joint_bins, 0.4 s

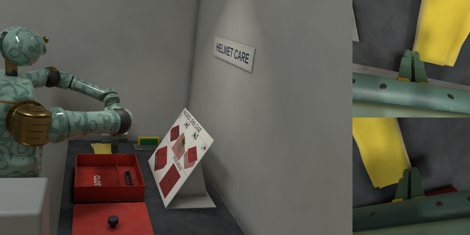R joints 93 -4 -100 65 -119 79 -15, 536 103 38, 15 17 -97, 90 -44 6, 2. L joints 102 34 -115 66 -103 79 -109, 617 289 40, 7 1 -100, -90 44 -6, 3. Torso joints 304. Base. Camera -252 -1304 704, 60 75 -28, 80 -60 9

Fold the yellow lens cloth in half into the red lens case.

149 128 139 163 130 148 154 0 163 154 117 172 122 159 127 12 128 128 128 128
